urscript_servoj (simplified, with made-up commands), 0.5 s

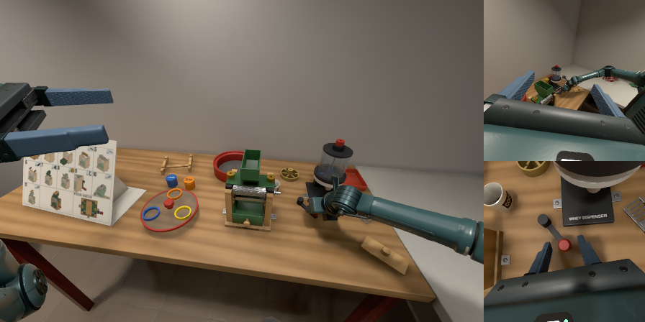R joints 70 40 -93 87 -135 51 56, 605 -193 921, 57 7 -82, 13 -99 1, 50. L joints 32 37 36 137 -74 87 -4, 328 232 1353, 55 -83 -7, -83 -54 -12, 110. Torso joints 488. Base. Camera 117 12 1435, 82 11 -56, 14 -99 0
right: servoj([1.2292, 0.7025, -1.6199, 1.5246, -2.3556, 0.8836, 0.9821])
right: rq_move(139)
left: servoj([0.5597, 0.6491, 0.6314, 2.3898, -1.2948, 1.5236, -0.0768])
left: rq_move(0)
set_torso([0.488])
set_base([0.000, 0.000, 0.0000])

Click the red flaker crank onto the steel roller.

right: servoj([1.2398, 0.7034, -1.6356, 1.5236, -2.3508, 0.8757, 0.9875])
right: rq_move(254)
